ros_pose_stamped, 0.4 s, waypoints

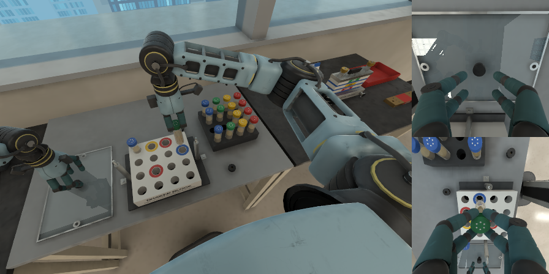R 463 -101 218, 0 -1 -100, -99 13 0, 5, tips 19 -10 130, 19 11 130, -19 12 130, -19 -12 130. L 524 270 68, 0 0 -100, 99 -15 0, 43, tips 19 29 131, 19 -30 131, -19 -30 131, -19 30 131. Base. Camera 120 -33 609, 53 -27 -81, -45 -89 0
right_pose: {position: {x: 0.4627, y: -0.1012, z: 0.2181}, orientation: {x: 0.660, y: -0.751, z: 0.005, w: 0.004}}
right_gripper: {position: 0.0050}
right_thumb: {thumb_x: 0.0194, thumb_y: -0.0098, thumb_z: 0.1295}
right_index: {index_x: 0.0186, index_y: 0.0114, index_z: 0.1300}
right_middle: {middle_x: -0.0186, middle_y: 0.0124, middle_z: 0.1300}
right_ring: {ring_x: -0.0186, ring_y: -0.0119, ring_z: 0.1304}
left_pose: {position: {x: 0.5236, y: 0.2703, z: 0.0678}, orientation: {x: 0.757, y: 0.654, z: 0.000, w: 0.001}}
left_gripper: {position: 0.0430}
left_thumb: {thumb_x: 0.0186, thumb_y: 0.0294, thumb_z: 0.1313}
left_index: {index_x: 0.0186, index_y: -0.0297, index_z: 0.1308}
left_middle: {middle_x: -0.0186, middle_y: -0.0297, middle_z: 0.1308}
left_ring: {ring_x: -0.0186, ring_y: 0.0296, ring_z: 0.1313}
base: {forward: 0.0000, left: 0.0000, turn_left: 0.000}

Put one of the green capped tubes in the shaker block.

right_pose: {position: {x: 0.4444, y: 0.0099, z: 0.1972}, orientation: {x: 0.660, y: -0.751, z: 0.003, w: 0.001}}
right_gripper: {position: 0.0000}
right_thumb: {thumb_x: 0.0190, thumb_y: -0.0008, thumb_z: 0.1255}
right_index: {index_x: 0.0186, index_y: -0.0054, index_z: 0.1222}
right_middle: {middle_x: -0.0186, middle_y: -0.0044, middle_z: 0.1221}
right_ring: {ring_x: -0.0186, ring_y: 0.0052, ring_z: 0.1224}
left_pose: {position: {x: 0.5236, y: 0.2707, z: 0.0677}, orientation: {x: 0.757, y: 0.654, z: -0.001, w: 0.001}}
left_gripper: {position: 0.0435}
left_thumb: {thumb_x: 0.0186, thumb_y: 0.0297, thumb_z: 0.1313}
left_index: {index_x: 0.0186, index_y: -0.0301, index_z: 0.1307}
left_middle: {middle_x: -0.0186, middle_y: -0.0301, middle_z: 0.1307}
left_ring: {ring_x: -0.0186, ring_y: 0.0293, ring_z: 0.1316}
base: {forward: 0.0000, left: -0.0001, turn_left: 0.000}
